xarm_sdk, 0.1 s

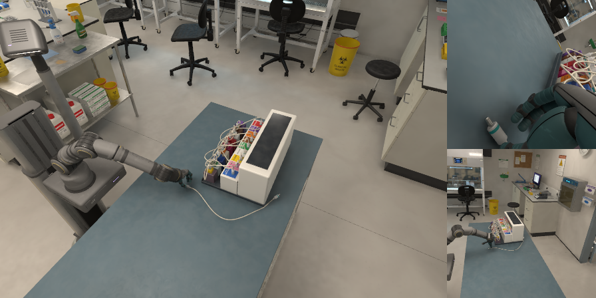R 539 247 887, 21 1 -98, -5 100 0, 24, tips 13 20 104, 20 57 105, 5 57 105. Base. Camera 1097 -364 1977, -34 60 -72, 87 48 -1
arm.set_servo_cartesian([539.1, 247.1, 887.0, 180.0, 11.9, -177.0])
arm.set_gripper_position(258)
arm.move_thumb(13.1, 19.9, 104.1)
arm.move_index(19.7, 57.3, 105.2)
arm.move_middle(5.4, 56.6, 105.0)
base.move(0.0, 0.0, 0.0)

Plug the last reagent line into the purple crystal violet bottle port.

arm.set_servo_cartesian([539.6, 246.9, 867.5, 180.0, 12.0, -177.5])
arm.set_gripper_position(228)
arm.move_thumb(13.1, 22.2, 104.1)
arm.move_index(19.7, 56.0, 105.2)
arm.move_middle(5.4, 55.9, 105.0)
base.move(0.1, -0.2, 0.0)
